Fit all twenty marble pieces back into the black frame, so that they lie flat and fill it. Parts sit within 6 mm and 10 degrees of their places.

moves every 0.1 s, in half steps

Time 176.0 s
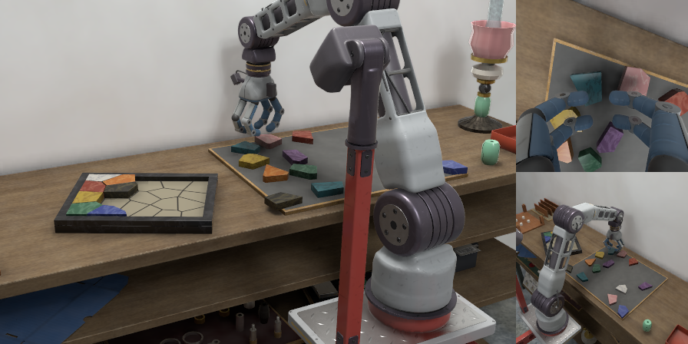C522 R501639657500600502569499572025t519476631i518517630m482522630r482480630e549546582

Rt500506500r500504501
R500500500500500500500t500507499i500495500m500495500r500505500
Rt500506500i500495500m500495500r500505500
Rt500504500i500495500m500495500r500505500
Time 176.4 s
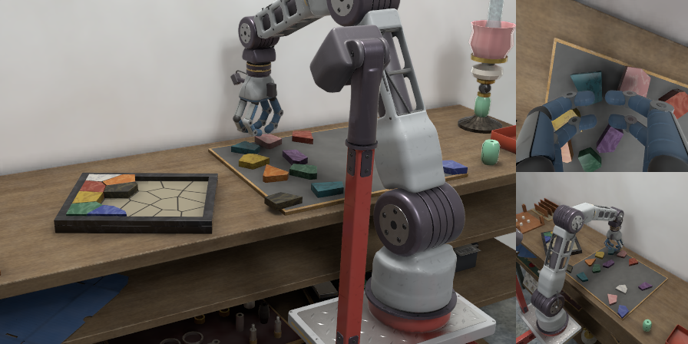C522 R501639657500600502569499572011t519484631i518511631m482516631r482485631e549546582

Rt500503500i500495500m500495500r500505500
Rt500504500i500495500m500495500r500505500
Rt500504500i500495500m500495500r500505500
Rt500504500m500495500r500505500
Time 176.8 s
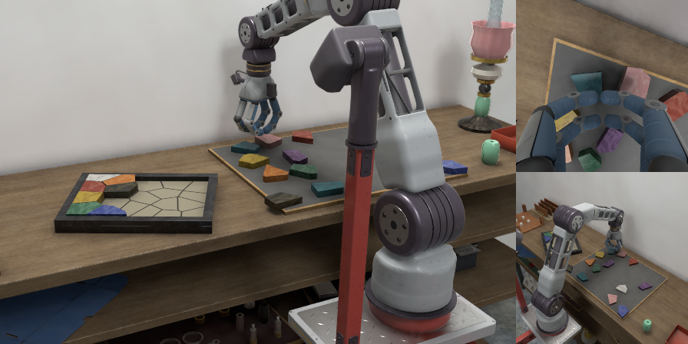C522 R501639657500600502569499572002t519488631i518506631m482510631r482490631e549546582

Rt500499500i500506500m500502500r500497500
R502500501t500495500i500511500m500507500r500492500
R501500503t500491500i500513500m500510500r500489500
R502500505500502500500t500490500i500512500m500511500r500489500
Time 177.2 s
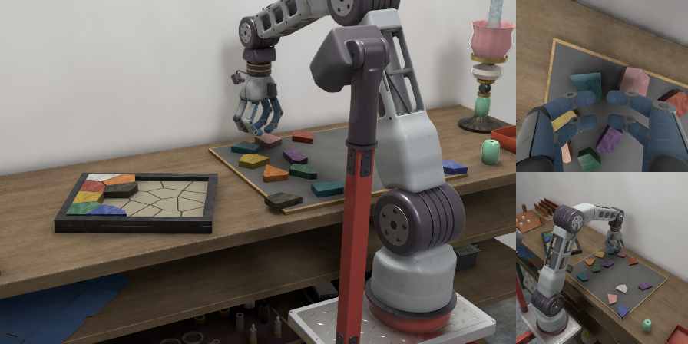C522 R501639657500600502569499572018t519483631i518516631m482516631r482484631e549546582

R503500508500504500500t500490500i500512500m500511500r500489500
R504500510500504500500t500490500i500512500m500512500r500488500
R506500511500504500500t500489502i500512501m500512501r500488501
R506500511500504500500t500489506i500511506m500512506r500488506
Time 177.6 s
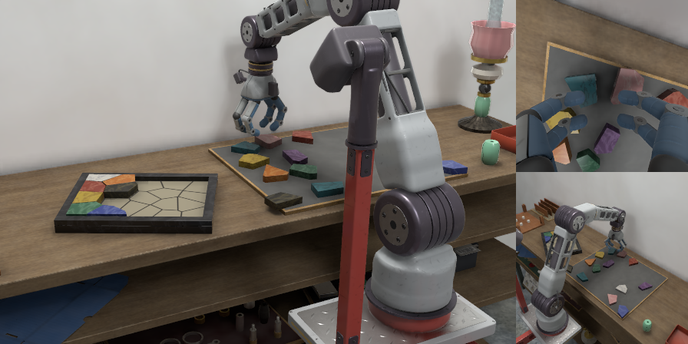C522 R502639659500600502571499570042t519471632i518529631m482529631r482471631e549547583

R506500511500504500500t500489510i500511510m500511510r500489510
R506500511500504500500t500492511i500510512m500507511r500490512
R506500511500504500500m500506508
R506500511500504500500t500496504
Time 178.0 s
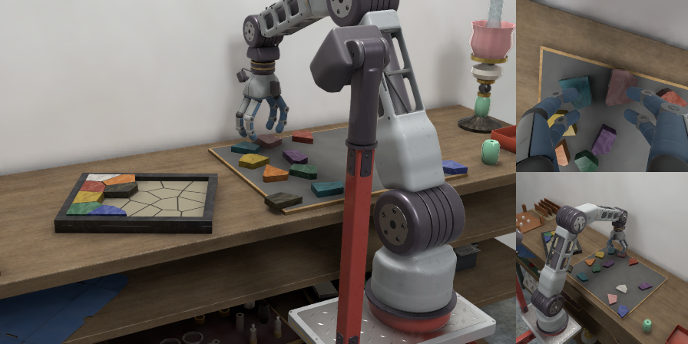C522 R504639662500600501574499568068t519459645i518543645m482542644r482457645e549547585

R506500511500504500500t500495502
R506500513500504500500t500498500
R506500513501504498500t500501499
R506502511501504498500
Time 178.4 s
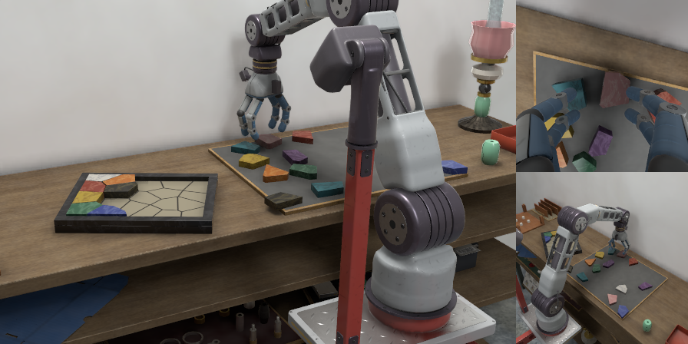C522 R505639664500600502576499565070t519457645i518543645m482543645r482457645e549548586

R506502511500504500500
R506502511500504500500
R506502511500504500500
R506502511500504500500
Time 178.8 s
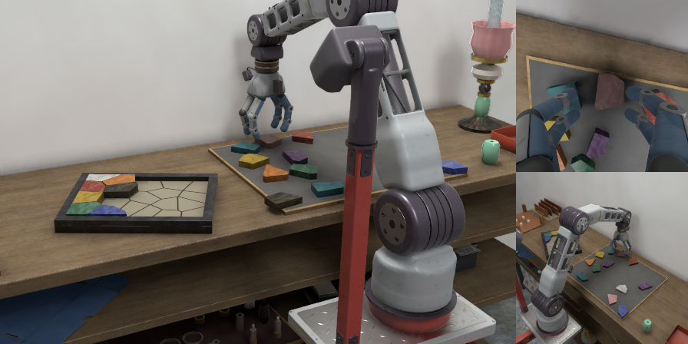C522 R506640667500600501578499563069t519457645i518543645m482543645r482457645e549549588

R506502511500504500500
R506504511500504500500
R506506511500504500500
R505506509500504500500
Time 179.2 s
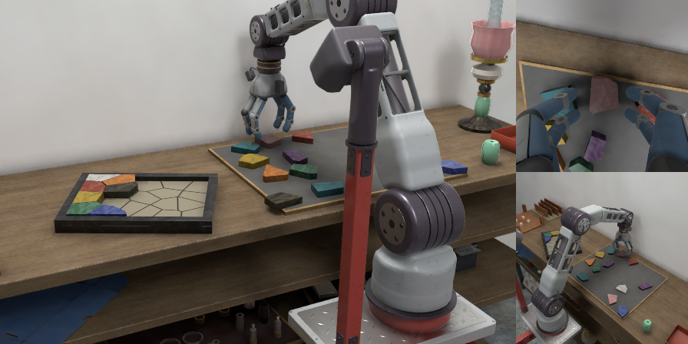C522 R508640669500600501579499561069t519457645i518543645m482543645r482457645e549550590

R504506506
R500504504500502500500
R499504502
R500502500
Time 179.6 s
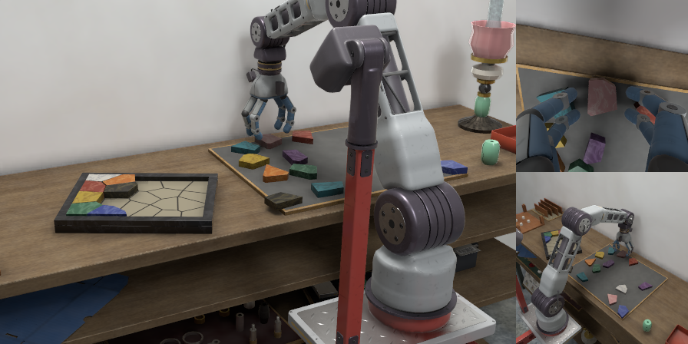C522 R508641670500600501580499560069t519457645i518543645m482543645r482457645e549551591

hold
hold
R500518500t500503496i500497496m500497496r500503496
R500534500t500505493i500495493m500495493r500505493
R500538500t500505493i500496493m500495493r500504493
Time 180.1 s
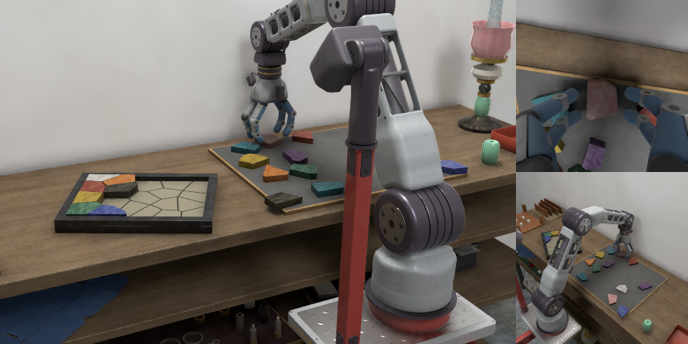C522 R508645670500600501580499560062t519461641i518539641m482539641r482461641e548551592

R500528500t500504494i500496493m500496493r500504493
R500518500i500496493m500496493r500504493
R500510500i500496494m500496494r500505494
Rt500501498i500495496m500495496r500505496
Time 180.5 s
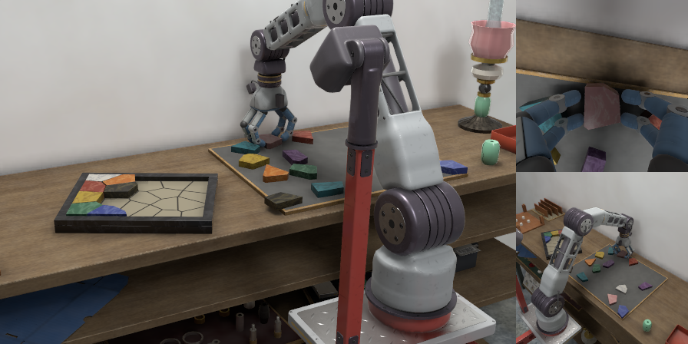C522 R508649670500600501580499560053t519465635i518534633m482534633r482466633e548552593

Rt500503497i500495498m500499500r500500501
Rt500504496i500496499m500500501r500499501
Rt500504497i500495500
Rt500504499i500499500
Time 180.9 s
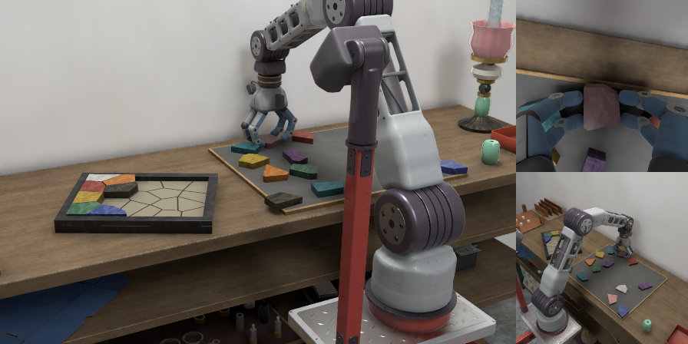C522 R508650670500600501580499560044t519469631i518529631m482533632r482466633e548552593

hold
Rt500500501i500496498m500496499r500505499
Rt500504499i500488495m500489496r500512496
Rt500509497i500482493m500482494r500518494
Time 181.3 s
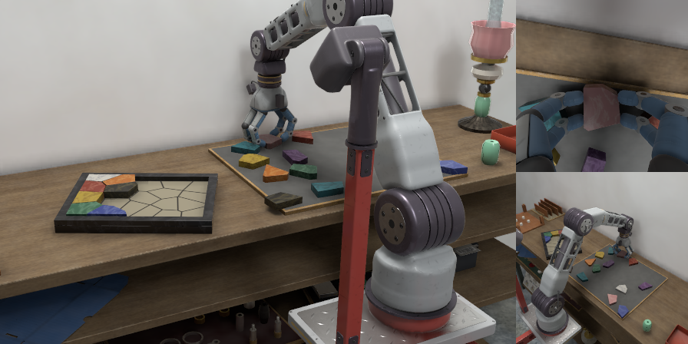C522 R508650670500600501580499560041t519470631i518527630m482532632r482467633e548552593

Rt500510496i500483493m500482494r500519493
Rm500484495
hold
hold
R500494500
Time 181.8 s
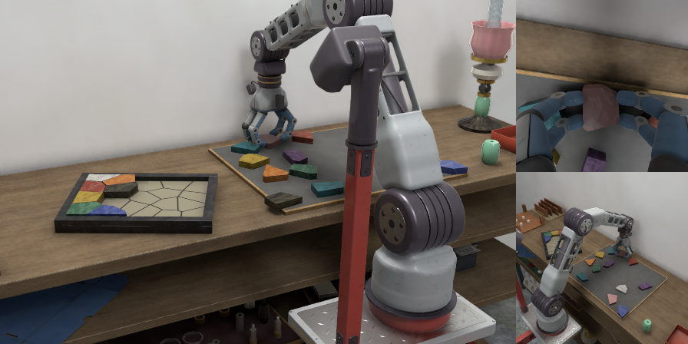C522 R508650670500600501580499560039t519470631i518526630m482530631r482467632e548552593

R500488500
R500476500500498500500
R497466497500494500500
R488462482500484500500
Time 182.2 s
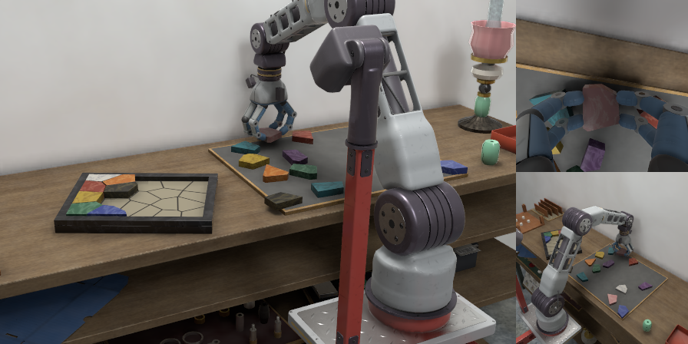C522 R508645670500600501579499561039t519470631i518526630m482530631r482467632e548551591

R477466467500474500500
R468474452500468500500
R462484446498464499500
R457490441498462499500
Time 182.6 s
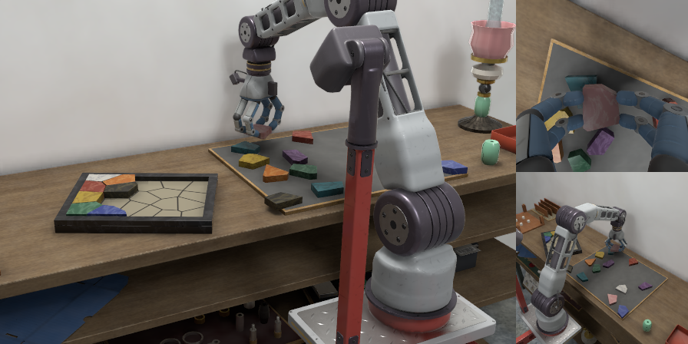C522 R500640659501600501560499580039t519470631i518526630m482530631r482467632e548548585

R457496441500462500500
R459498440500462500500
R459500440498462499500
R459500440499462502500
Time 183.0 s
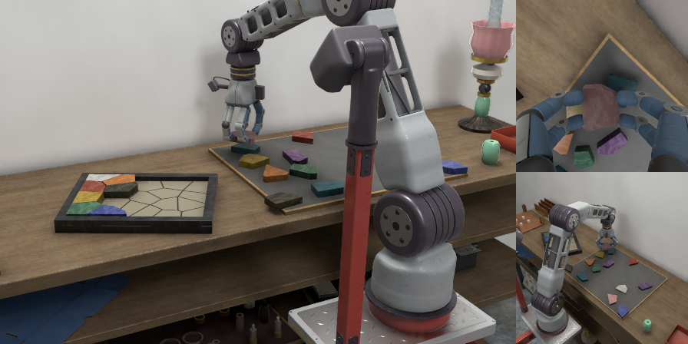C522 R491639646501600501535499594039t519470631i518526630m482530631r482467632e546545578

R459498440499462502500
R458500440500462500500
R458500440498462499500
R459500440498462499500
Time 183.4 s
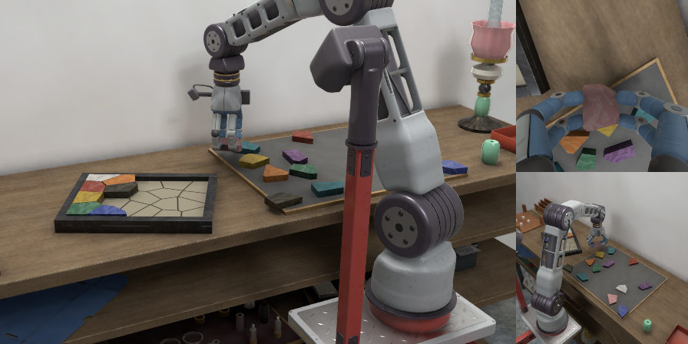C522 R483639635501600501511499599039t519470631i518526630m482530631r482467632e544544572

R459498440500462500500i500485494
R458498440499462502500
R459500440497462501500
R459500440500462500500
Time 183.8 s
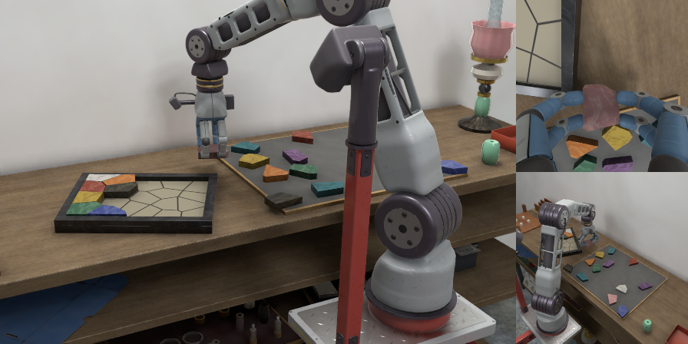C522 R475639622500600501482499598039t519470631i518526630m482530631r482467632e542543567

R458500440500462500500
R458498440500462500500
R459500440498462499500
R459498440497462501500
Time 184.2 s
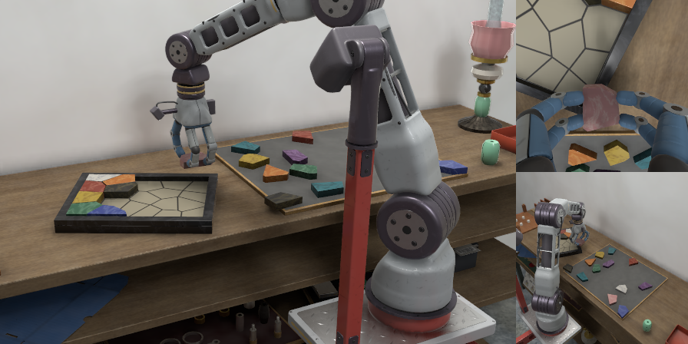C522 R465640607501600501452499587039t519470631i518526630m482530631r482467632e539543563

R459500440499462502500
R459500440500462500500
R459500440500462500500t500510496i500485495
R459500440500462500500
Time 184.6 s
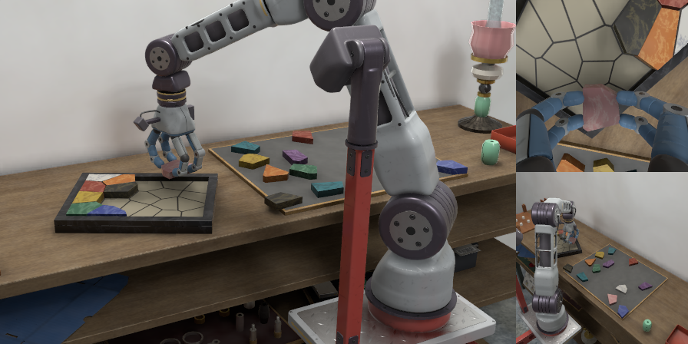C522 R457640596500600501431499573039t519471631i518526630m482530631r482467632e536544559

R458500440500462500500
R457502441498462499500
R459500442497462501500
R459502440499462502500
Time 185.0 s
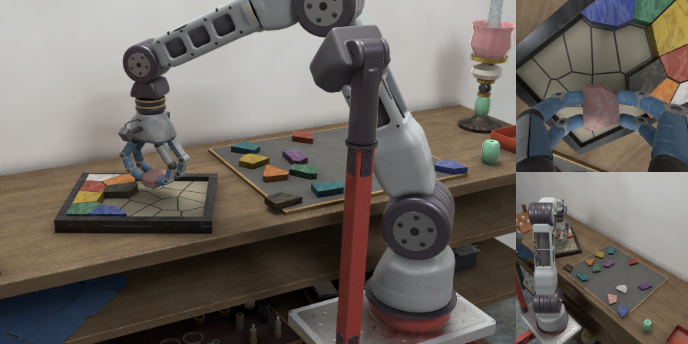C522 R447640582500600501412499547039t519471631i518526630m482530632r482468632e531545555

R461506441500464500500
R465512449500468500500
R473512461500474500500
R484514476500480500500
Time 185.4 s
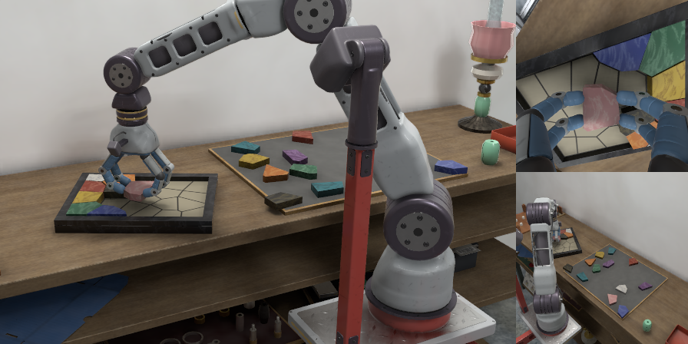C522 R440642572500600502403500526039t519471631i518526630m482530632r482468632e525547552

R492512488499488502500
R497508497499494502500
hold
R500500500
hold
R500502500t499508497i500488496m500488497r500514496
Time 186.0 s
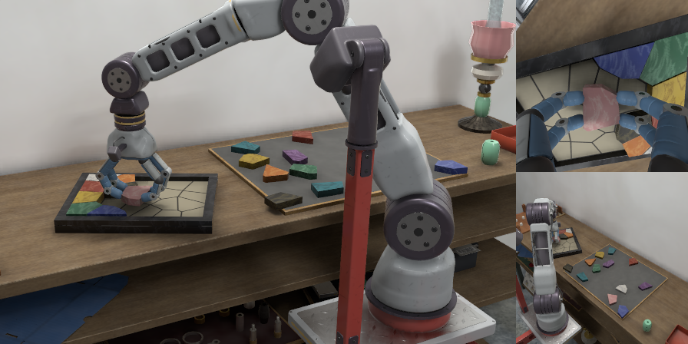C522 R439644571499600502402499522039t519471631i518526630m482530632r482468632e524548552

R501512498498500499500t500503499i500496499m500496499r500505499
R503522497t500499500i500500501m500499500r500500501
R503522499i500501500m500500499
R500512500t500499500m500500499r500500502
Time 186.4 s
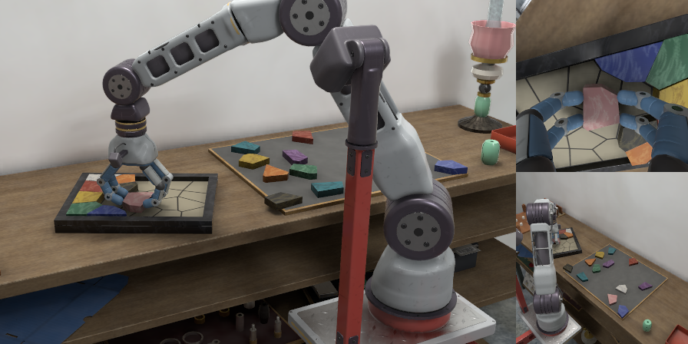C522 R439647570500600501402500522042t519469631i518527631m482532632r482466633e523549552

R500502500i500501499m500501499r500500502
R500494500501500503500t500497502i500503499m500503501r500498505
R500490500501500509500t500492507i500508505m500507507r500493510
R500488500503502514500t500495506i500509508m500505507r500494508
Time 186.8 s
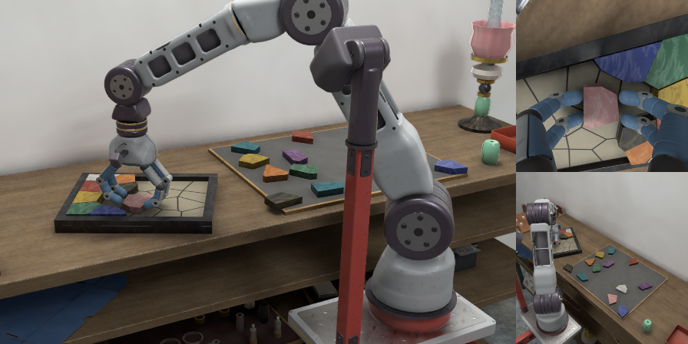C522 R439647570498600501402498522047t519467632i518530630m482534633r482464638e525548552

R502486501504506517500m500502504r500498502
R500486500504508517500t500500501
R499492502503512510500r500502497
R497498501501514503500r500502497
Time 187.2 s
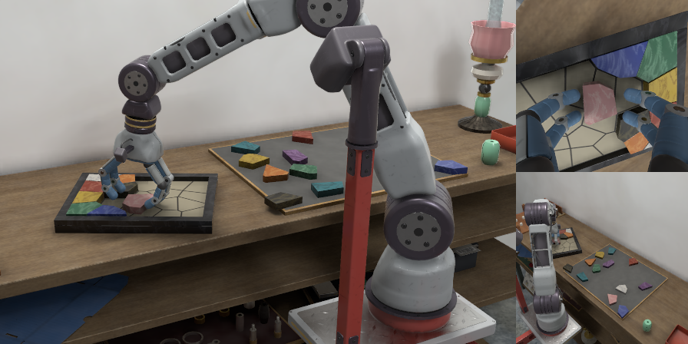C522 R439644571487599504405486527059t519463638i518538638m482538638r482460641e530545550

R488500502r500502497
R479500504
R469502507
R463500507r500500499
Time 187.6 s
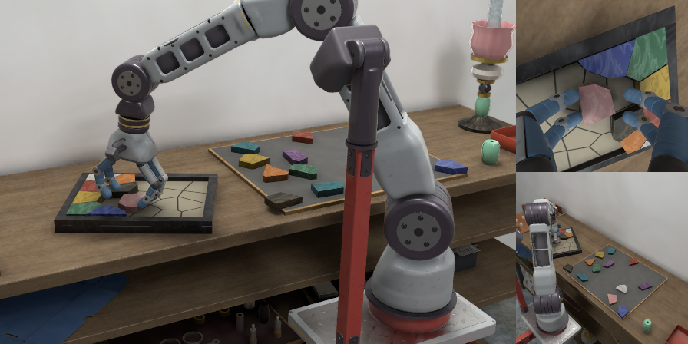C522 R435644572487599505406486531059t519463638i518538638m482538638r482462639e527546551

R461500506
R465502505
R472502506
R477500504
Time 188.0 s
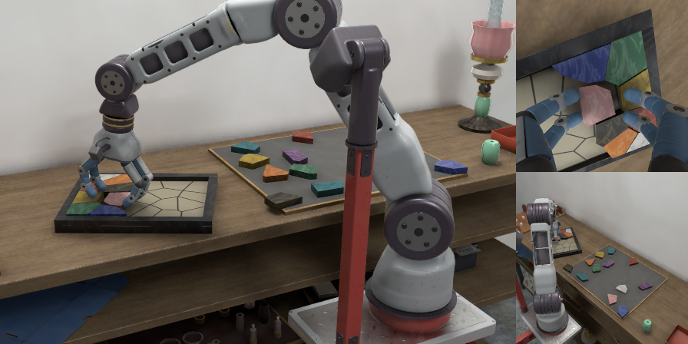C522 R428644573487599505406486531059t519463638i518538638m482538638r482462638e521550552

R486500503
R493500501
hold
R498500499
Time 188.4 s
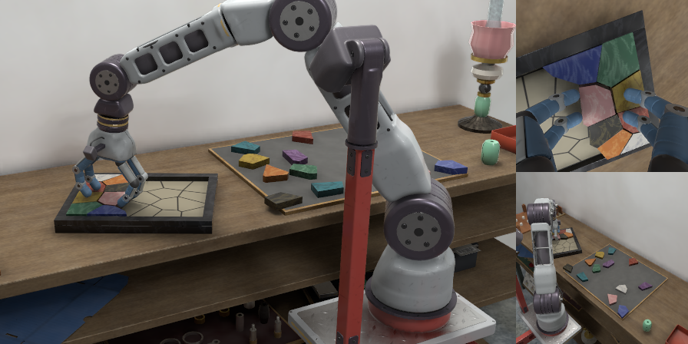C522 R425644573487599505406486531059t519463638i518538638m482538638r482462638e519551552

hold
hold
R503496499t499498503i500502502m500501502r500498503
R504490500t499496505i500503505m500503505r500497505
R504478502500502500500r500497504
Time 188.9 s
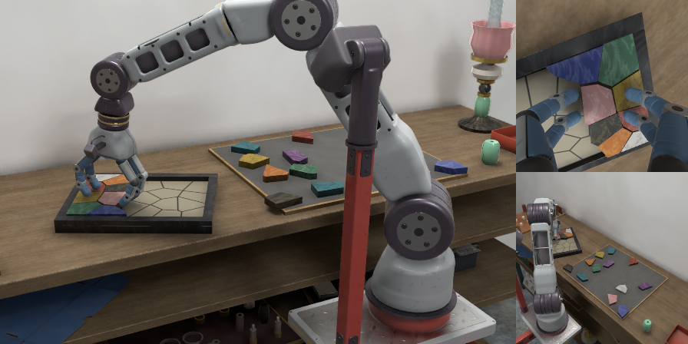C522 R426643573487599505406486531064t518460641i518540641m482540641r482460641e520550552

R506468507500506500500t500499502m500501502
R520472521500516500500
R534482540501526498500
R544490552499534497500
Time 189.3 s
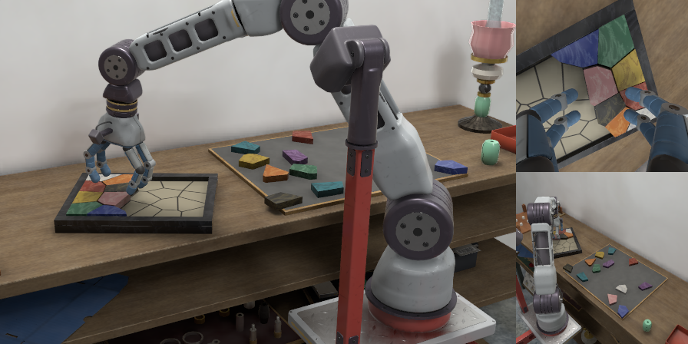C522 R431637579488599507411486544066t518459643i518541643m482541643r482459643e524548553

R548496558499538497500
R551498562499540497500
R551498562499540497500
R551500560497540497500
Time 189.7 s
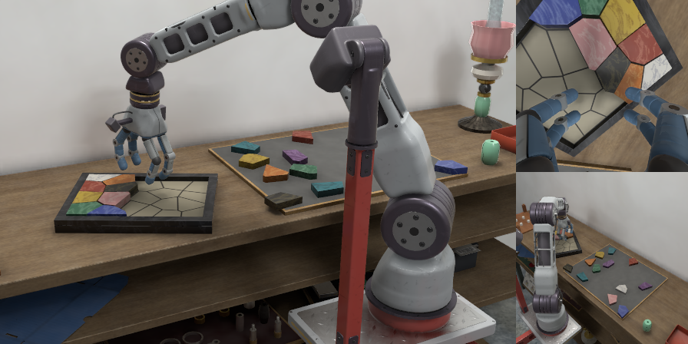C522 R442637592492599508428488569066t518459643i518541643m482541643r482459643e529546557

R551500560497538497500
R551500562499538497500
R551498562499540497500
R551498562499540497500
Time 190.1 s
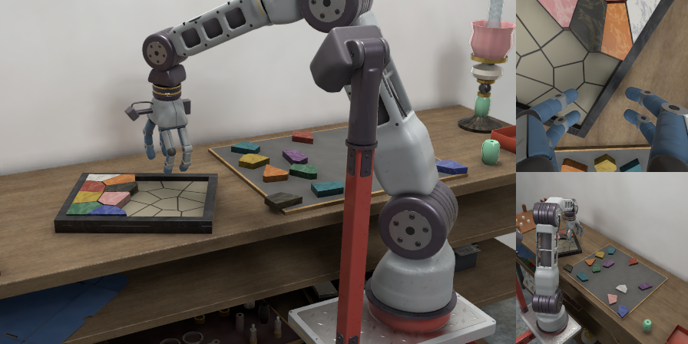C522 R452637603495600508448491585066t518459643i518541643m482541643r482459643e534545560

R551500562498538499500
R551500562498538499500
R551500562498540499500
R549500559498540499500
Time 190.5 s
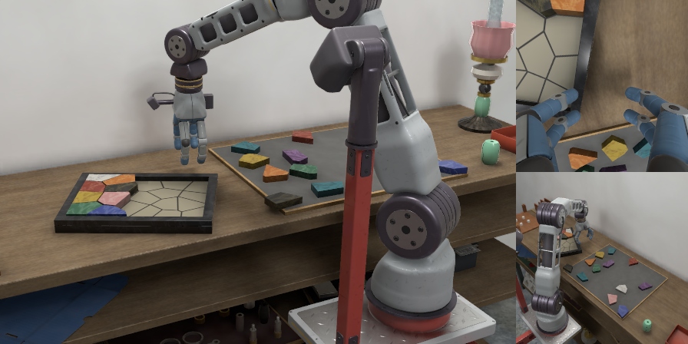C522 R464637618498600507479493597066t518459643i518541643m482541643r482459643e538544565

R549500559498538499500
R551500562496538498500
R551500562496540498500
R551500562498540499500
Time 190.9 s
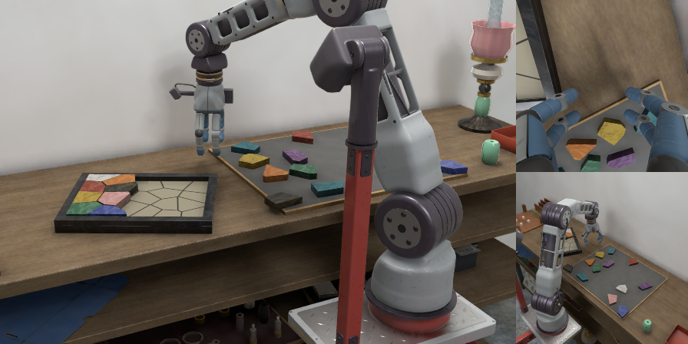C522 R475637631500600505508495600066t518459643i518541643m482541643r482459643e541544570

R551500562498538499500
R551500562498538499500
R551500562498540499500
R551504560498540499500
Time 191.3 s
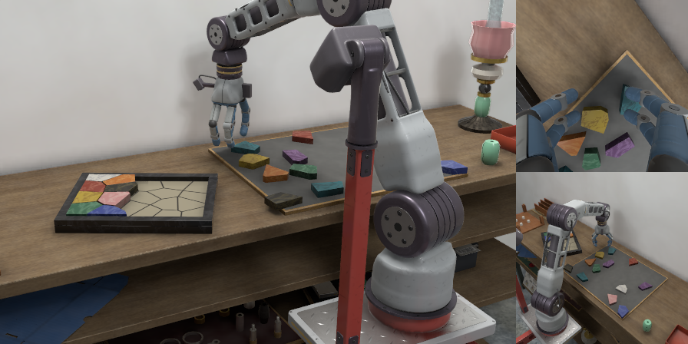C522 R486637644501600503537497593066t518459643i518541643m482541643r482459643e544545575

R549508559497538501500
R544512552499534502500
R535516540500528500500
R521520523500518500500
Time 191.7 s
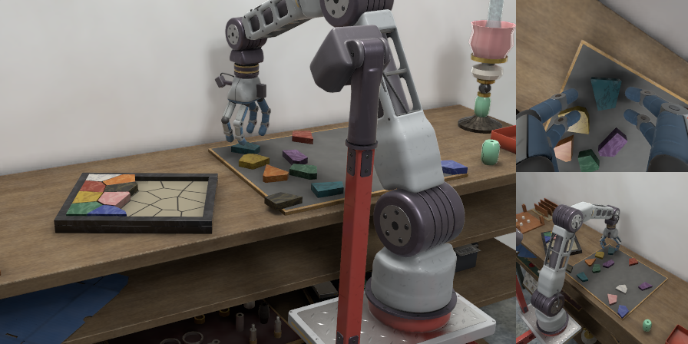C522 R495640654500600501557499582066t518459643i518541643m482541643r482459643e546547581

R509518510500512500500
R501510503
hold
hold
hold
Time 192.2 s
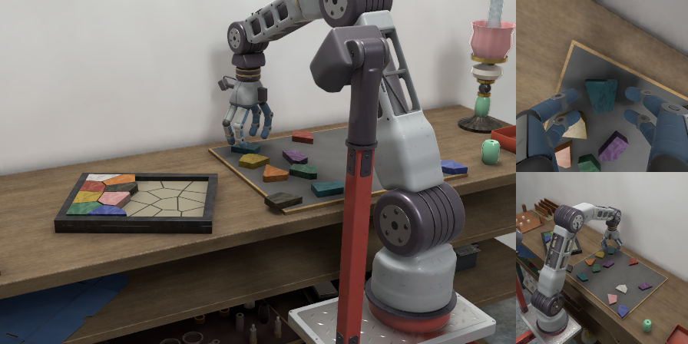C522 R495642655500600501560499580066t518459643i518541643m482541643r482459643e545548583

R500516500t500504494i500497495m500497495r500504495
R500532500t500506491i500495493m500495493r500505493
R500536500t500505493i500496493m500495493r500505493
R500530500i500496493m500496493r500505493
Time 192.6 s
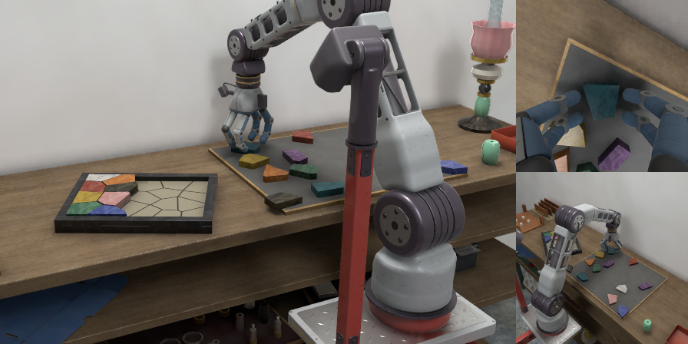C522 R495647655500600501560499580055t518465635i518536637m482536636r482464636e544549584

R500520500i500496494m500496494r500505494
R500508500i500495496m500495497r500505497
Rt500501498i500495498m500495499r500504499
R500500500t500503497r500505500
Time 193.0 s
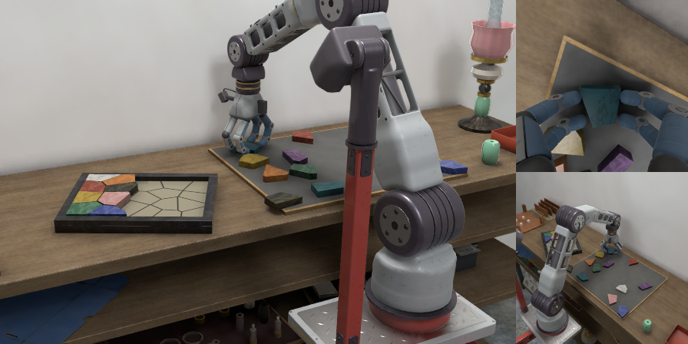C522 R495650655500600501560499580049t518466634i518530631m482530631r482470631e544549585

Rt500504497i500495500m500495500r500505500
Rt500500502i500499500m500495500r500505500
Rt500499502m500495500r500505500
Rm500495500r500502500
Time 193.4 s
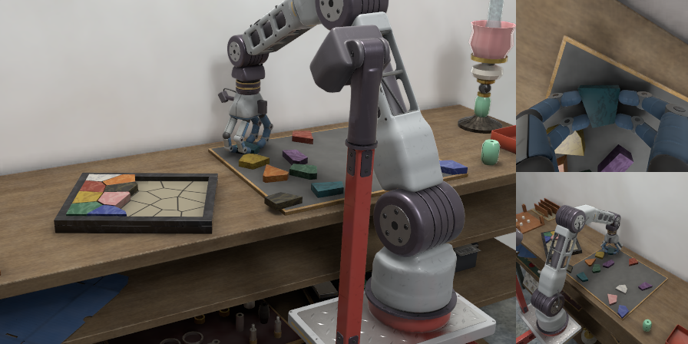C522 R495650655500600501560499580047t518466634i518529631m482525631r482475631e544549585

Rt500505497i500495498m500496498r500504498
Rt500510496i500488496m500490495r500511495
Rt500513494i500482492m500484491r500517491
Rt500512495i500482492m500483492r500517492
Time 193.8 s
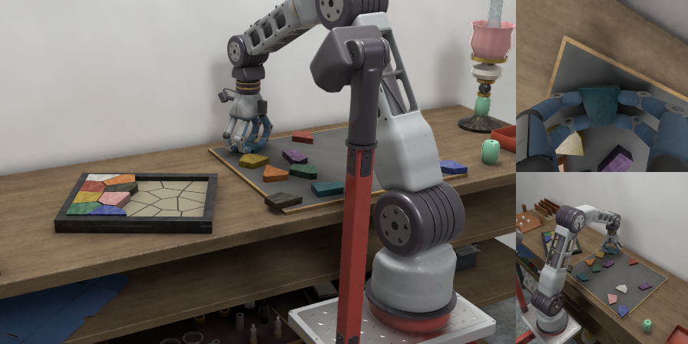C522 R495650655500600501560499580044t518468632i518528630m482524630r482476630e544549585

hold
Ri500483493m500484493
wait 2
R500494500
R500488500
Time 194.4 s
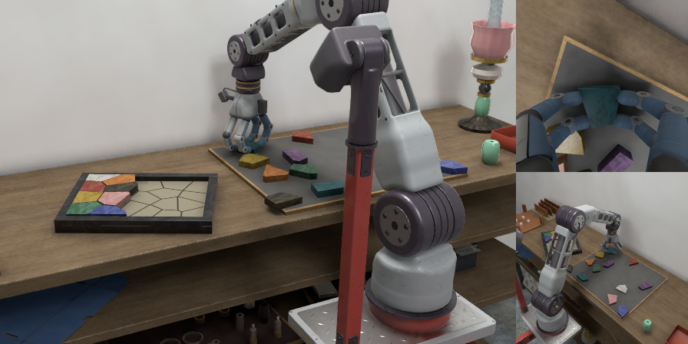C522 R495649655500600501560499580043t518468632i518528630m482524630r482476630e544549585

R498478499500498500500
R497470497500494500500
R492468488500484500500
R487474478500474500500
